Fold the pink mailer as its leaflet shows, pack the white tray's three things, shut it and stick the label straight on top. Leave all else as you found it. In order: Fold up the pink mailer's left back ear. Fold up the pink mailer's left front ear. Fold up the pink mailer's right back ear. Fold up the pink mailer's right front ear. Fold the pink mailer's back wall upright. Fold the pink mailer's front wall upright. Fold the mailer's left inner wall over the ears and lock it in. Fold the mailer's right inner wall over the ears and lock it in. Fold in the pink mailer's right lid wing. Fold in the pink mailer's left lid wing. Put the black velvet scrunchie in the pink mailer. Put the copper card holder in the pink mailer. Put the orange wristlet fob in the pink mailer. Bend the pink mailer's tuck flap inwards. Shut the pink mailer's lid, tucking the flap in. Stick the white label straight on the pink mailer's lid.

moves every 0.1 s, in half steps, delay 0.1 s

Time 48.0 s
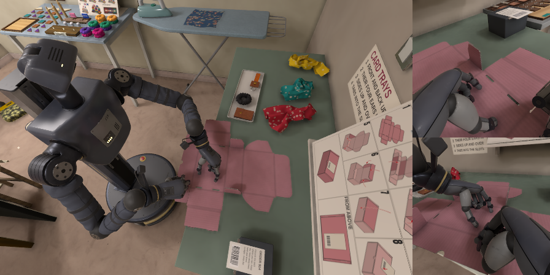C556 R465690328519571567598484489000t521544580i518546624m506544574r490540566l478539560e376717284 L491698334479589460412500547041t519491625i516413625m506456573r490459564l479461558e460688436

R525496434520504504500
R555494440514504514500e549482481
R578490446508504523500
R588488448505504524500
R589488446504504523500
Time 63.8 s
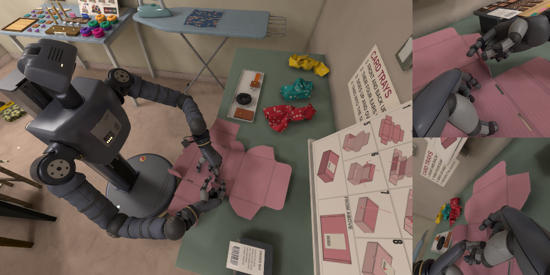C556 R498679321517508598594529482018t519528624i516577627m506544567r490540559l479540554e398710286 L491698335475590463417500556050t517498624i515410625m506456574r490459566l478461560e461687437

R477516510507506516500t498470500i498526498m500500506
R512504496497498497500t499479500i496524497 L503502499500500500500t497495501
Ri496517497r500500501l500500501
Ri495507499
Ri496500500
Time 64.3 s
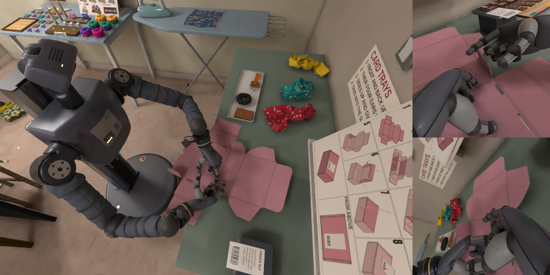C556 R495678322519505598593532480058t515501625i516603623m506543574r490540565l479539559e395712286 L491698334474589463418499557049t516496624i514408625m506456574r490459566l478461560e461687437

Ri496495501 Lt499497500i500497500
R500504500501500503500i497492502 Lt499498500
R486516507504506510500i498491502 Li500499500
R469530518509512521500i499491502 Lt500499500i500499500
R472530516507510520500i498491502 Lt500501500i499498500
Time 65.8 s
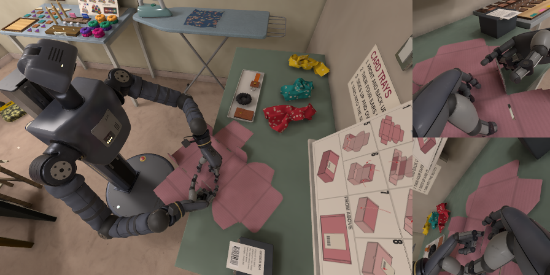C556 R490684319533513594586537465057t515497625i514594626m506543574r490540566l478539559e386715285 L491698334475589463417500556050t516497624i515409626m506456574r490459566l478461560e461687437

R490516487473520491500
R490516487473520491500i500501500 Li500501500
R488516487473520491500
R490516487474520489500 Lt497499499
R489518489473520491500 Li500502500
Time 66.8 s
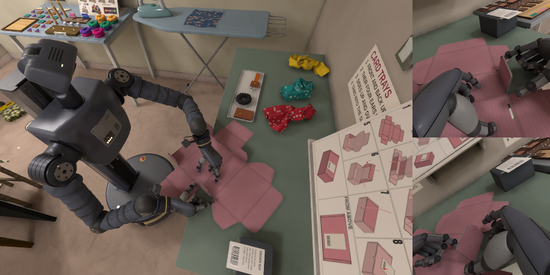C556 R486692312564540565571501430059t515497625i515597625m506543574r490540566l478539559e372721291 L491698334475589463417500556049t515497624i515410625m506456574r490459566l478461560e461687437

Lt498498501i500501501
hold
R505504504t500502500i500498500
R511508511500502500500t500507501i500493501m500500498r500501499l501501499
R517510518t501500500i500499500m500501500r500500501l501500500
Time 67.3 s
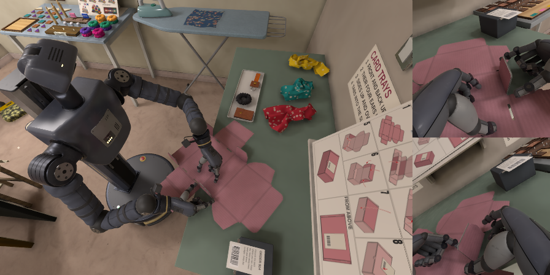C556 R487693313564540565571501430057t515498625i515596626m506543574r490540566l478539559e373721292 L491697334475589463417500556048t515497625i515410626m506456574r490459566l478461560e461687437

R518510520t500504500i500496500m500500499r499500500
R514510514t500507501i500493501m500500497r500500497l500500498 L500504500
R508508507t500510501i501490501r500500497l500500497 L500500500t499499500
Rt500507500m500500497r500500497 L500498500
R501506503502500501500t500505500i500495500m500500497r500500497l500501498 L500496500t500500499i500500499
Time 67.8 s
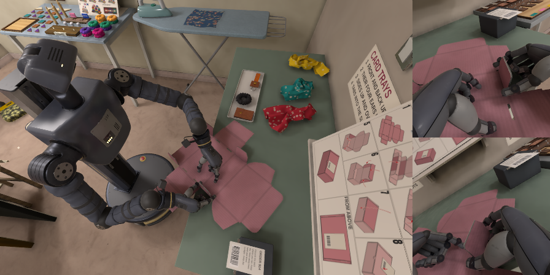C556 R490694316565541565571500429042t515507626i515585627m506544570r490540563l479539556e376721296 L491697334475589463417500556048t514496625i515410626m506456574r490459566l478461560e461687437

Rt500502500i500499500m500500497l500501498 L500492500t501501500
Rt500503500i500497500m500500497r500500497l500501498 L500490500
Rt500505499i500495499m500500497r500500497l500501498 L500492500i500499500
Rm500500497l500501498 L500494500
Rt500507499i500493499m500500497r500501498l500501498 L500492500
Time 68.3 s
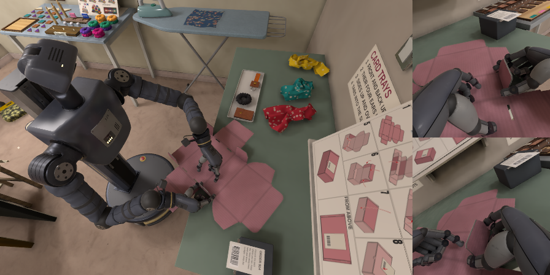C556 R490694316564541565571500429038t515510625i515582626m506544566r491540559l479541553e376721296 L491696334475589463417500557049t515497625i515410625m506456574r490459566l478461560e461686436

Rt501511499i501489499m500501498 L500492500
Rt501512499i501488499r499501499l499501499 L500494500
Rt500512499r499501499
Rt500508499i500493499
Rt500506500i500495500r500502500
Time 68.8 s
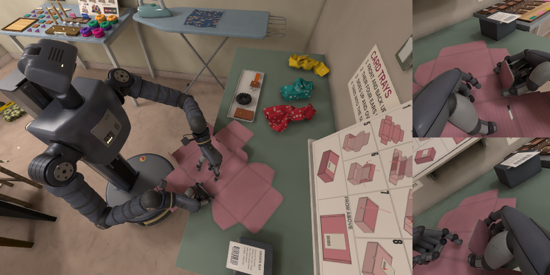C556 R490694316564541565571500429034t515513624i516579625m506545563r490541557l478542551e376721296 L491694334475589463418500557049t515497625i515409625m506456574r490459566l478461560e462686436

Rt500504500i500496500m500500502r500501501l500499501
Rt500503500i500497500m500500503r500500502l501499502
Rt500503500i500497500m500499504r500499503l501498503
R508504497502498501500t500502500i500498500m500499504r500499503l500499504
R518504488502490501500m500499504r500499503
R527504481502484501500i500499500m500500503r500500503l500500503
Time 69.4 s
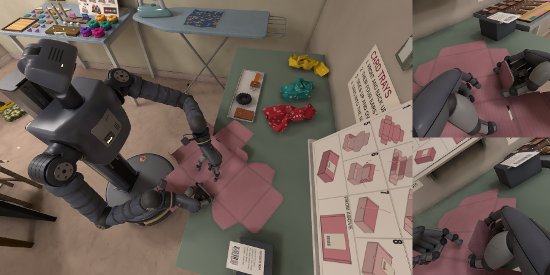C556 R491694316564541565571501430036t515512625i515581626m506544567r490541560l479540554e376721295 L491694334475589463418500557049t515497625i515409625m506456574r490459566l478461560e462686436

R530506480502484501500t500502500m500500502
R530506484501484498500t500503500i500498500m500500502r500500502l500500502
R530506491501482498500t500504500i500495500m500500501r500500501
R529506492502482501500t500506500i500494500m500500499r500500499l499500500
R529506492502482501500m500500497
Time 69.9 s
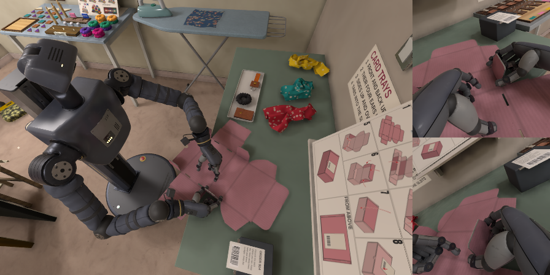C556 R498694313554541574581500441036t515512625i515581626m506543571r490541563l480540556e382716284 L491694334475590463418500557049t515497625i515409625m506456574r490459566l478461560e462686436

R528506494502482501500t500504500i500497500r500500498
R528504496502484501500t500503500m500500499
R529504499503484499500i500498500m500500501r499500500
R529504499503482499500t500502500l500500501
R527506502502482501500i500498500m500500502r500500502l500500502
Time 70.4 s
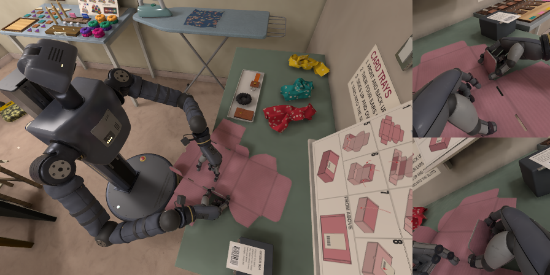C556 R505694312541541581589501454035t515512625i515581626m506543569r490541561l479539555e390709278 L491694334475590463418500557049t515497625i515409625m506456574r490459566l478461560e462686436

R526506504502482501500i500498500
R526506504502482501500
R528506505502484501500t501505500i501496500
R528506505502484501500t501506499i501495499m500500499r500500499l500501499
R526506504502482501500m500500498r500500498
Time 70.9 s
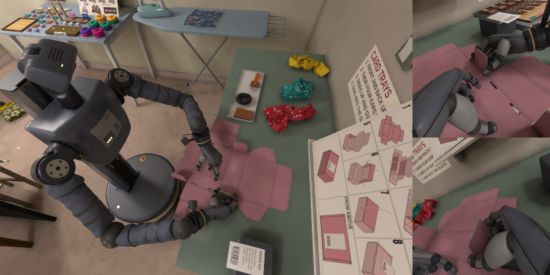C556 R511694313528541587595501469036t515512625i515581626m506543571r490541563l479539556e400704276 L491694334475590463418500557049t515497625i515409625m506456574r490459566l478461560e462686436

R520506504503486499500t500504500i500496500e528480501
Rt500503500i500498500e512490498
R502504501502498501500t500502500
Rt500502500i500498500m500500501r500500501l499500501
Ri500499500l499500502
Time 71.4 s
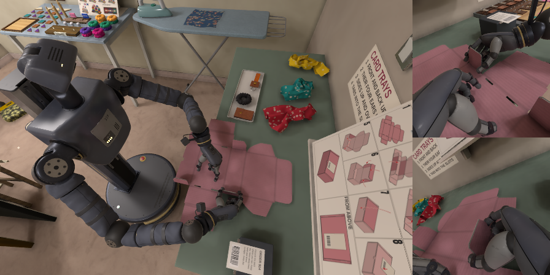C556 R515694314520541589597501477035t515513624i515580625m506543569r490541561l480540555e405700277 L491694334475590463418500557049t515497625i515409625m506456574r490459566l478461560e462686436

Rt500501500m500500502r500500502 L500502500500494500500
R497506501502498501500m500500502l500500502 L501502498500484500500
R495504502501496503500t500501500i500499500m500500501l500500501 L499506497502484501500
R493504501500496506500t500501500m500500499r500500499l500500499 L501512498503492499500
R494502500498496510500t500498500i500502500 L500514500
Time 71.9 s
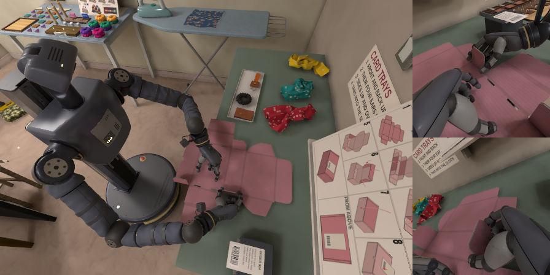C556 R515694315519542589598502479035t514512624i515581625m506543571r491541563l479540557e405699276 L491695334478590462413500549049t515497625i515409625m506456574r490459566l478461560e461687435

R494502500497496512500t500497500i500503500 L500514500
R494500500498496510500t500499500i500501500 L500514500
R496498500498496510500t500498500i500502500 L500514500
R496498500498496510500t500492500i500508500m500500501r500500501l500500501 L500516500
R496498498496496509500i500510500m500500502r500500502l500500502 L500520500
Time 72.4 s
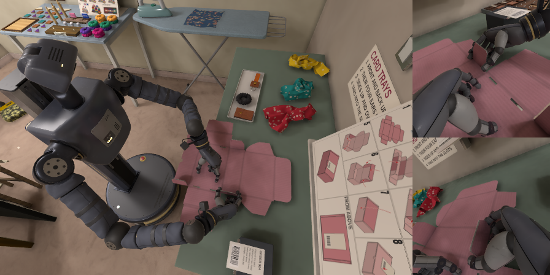C556 R513694315511545588598510482039t514510624i515584625m506543570r491541562l479540555e407696275 L491698334479590462413500549050t516498625i515409625m506456574r490459566l478461560e461688436

R496498498495496511500t501494500i500506500m500500503 L498526499
R498498499495496511500t501495500i500504500m500500503r499500502l500500502 L498532499t496498499
R496496500499496508500l500500502 L498534499
R491496501r500500502 Lt495498500
R487492501509502499500 Lt494497500
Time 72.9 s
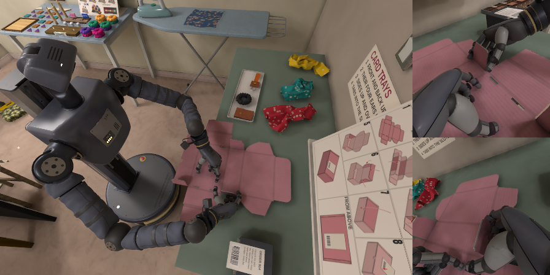C556 R511693315504549587597518485054t515500624i515595625m506543574r490541565l479539558e410693273 L491698334479590461413501549051t518498624i516409625m506456574r490459566l478461560e460688436

R486488503519504497500 Lt493497500i498500500
R485484505525504497500i499496501l500500501 Lt492496501i498500501
R484484507528504496500i499494501
R487488505523502496500i499492502 Lt491495500
R495496502i499491502 Li497499500
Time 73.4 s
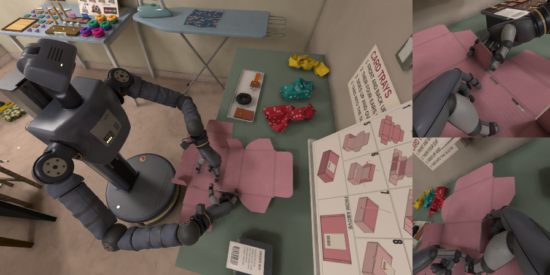C556 R507688316508534594597518485058t515499624i515600624m506543574r490541566l478539560e404698274 L491698334479589461413501549050t518499624i516411626m506456574r490459566l478461560e460688436

R499500502504500502500i499490502 Lt490494500i497498499
Ri499489502
R500504500502500501500i499489502 Lt490493500i498497499
Ri499489502 Lt489492500i497497499
R492498503508502501500
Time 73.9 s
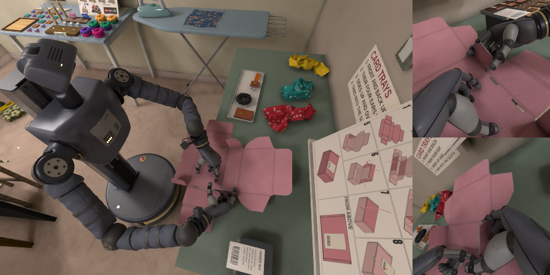C556 R506687316509529595597518486056t515499624i515597625m506543574r490541566l478539560e403699274 L491698334479589461413501549051t517499624i515411626m506456574r490459566l478461560e460688436

R478488506518504503500i499489501
R467486506524506505500 Lt489491500
R464486509523508507500i499489501 Li497496500
R462490513521508511500 Lt489489499
R462494515518506514500
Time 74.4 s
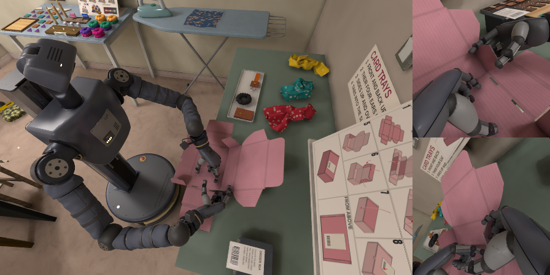C556 R500682317513515598596522484055t515499624i516594625m506543574r490541566l478539560e397703274 L490698334478589461413500549051t516499624i515411625m506456574r490459566l478461560e460688436

R462502513517508518500 Lt489489499i498496499
R464508513515510521500i497494500 Li498496499
R470514516512510522500i497497500 Lt490489500
R479522515509512521500i496500499 Lt490489500i498496499
R489522511507512516500i496504499
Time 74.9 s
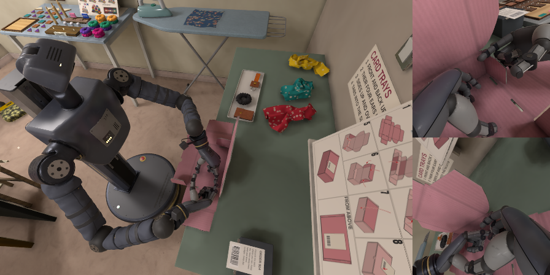C556 R490679321520504598591537480050t515499624i517585626m506543574r490541566l478539560e387707273 L490698334478589461413500549050t516498624i515409625m506456574r490459566l478461560e460688436

Ri495507499
Ri494508499 Lt490489500
Ri494508498 Lt491489500i498498499
Ri493508498
R505528498i493508498 L503522499i498499500
R505536498i492509497 L496504498501500498500
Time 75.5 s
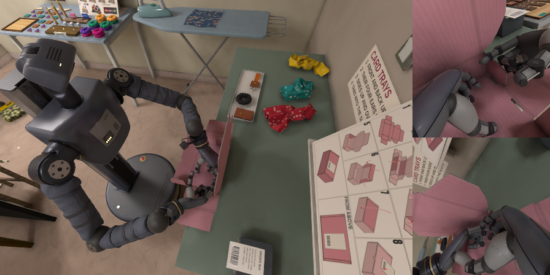C556 R488679323526503597588540475052t515499624i518589626m506543574r490541566l478539560e384708273 L490698334478589461413500549051t516498624i515408625m506456574r490459566l478461560e460688436

R505538498i491510497 L491478511500502496500t492491500
R504538500i491513496 L489450532500504489500i501502501
Ri490515496 L477452534501506481500t504505500i502502500
Ri489516495 L460478518504508474500t507509500
Ri488517495 L451498504507510468500t506509500i501501500
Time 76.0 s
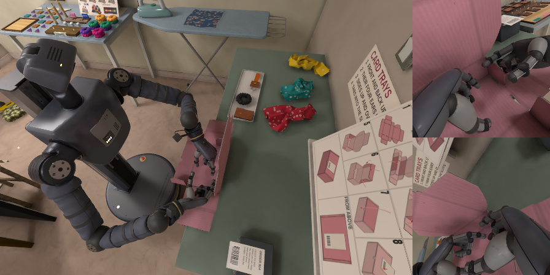C556 R488680323526503597589538475051t515499624i519587627m506543574r490541566l478539560e383709273 L486689339484591463414506551041t509489624i514408625m506456574r490459566l478461560e461686440

Ri487518494 L451506497507510466500
Ri486519494 L451508497507510468500e498502504
Ri486519493 L451508497507510468500
Ri485518493 L451508497507512468500
Ri484518492 L450510497507512468500
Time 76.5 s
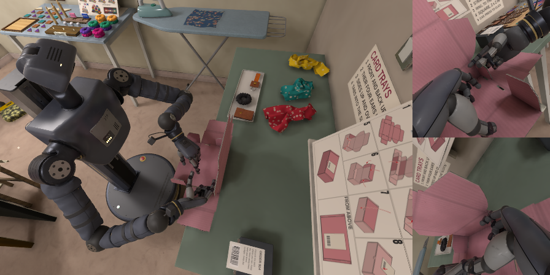C556 R488679323526503597589537475053t515499624i519591627m506543574r490541566l478539560e383709273 L472689340511594469425528560050t514497624i515409625m506456574r490459566l478461560e460687442

Ri484518492 L451510497507510468500
Ri483518491 L452510495505510467500
Ri482518491 L462518497505506467500
Ri481518491 L477530499505498467500
Ri482519491 L497536497501494470500e486518497
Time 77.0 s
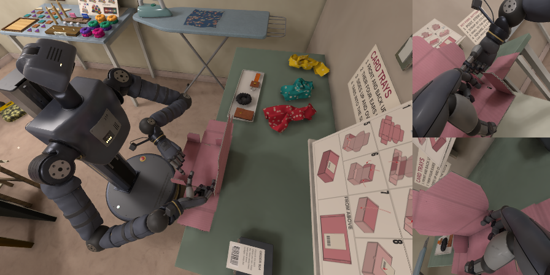C556 R488679323526503597590537475054t515499624i517592626m506543574r490541566l478539560e383709273 L458691341538588472443546568050t514497624i515409625m506456574r490459566l478461560e458691439

Ri482518490 L518536494501492477500i500501500
Ri482518490 L531520493500492489500t500497500i500504500
L535494493496492505500t501488500i501513500m500500498r500500498l500500498
L533472494494490515500t500499500i500504500m500500501r500501500l501500500
L528460494494488521500t501486500i501511500m500500499r500500499l501500499
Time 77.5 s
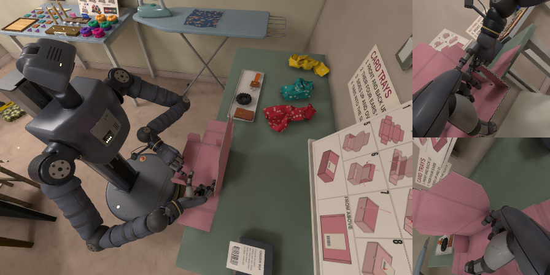C556 R488679323526503597590536475055t515499624i515595625m506543574r490541566l478539560e384709273 L461695340553581474446555564046t515496624i515415625m506456573r490459566l478461559e456694438

Rm500500501 L527458492490486524500t500477499i501516499m500500497r500500497l501500497
L532460491486482524500t501465496i502526495l500500497e510490471
Ri482512492 L541466491483480525500t501478498i501510498m500500497r500500497l501500497e509492473
L550472488483480525500t500503500i498484501m500500502r500500502l500500502
Ri483510493 L555476486484482524500t501512501m500500502r500500504
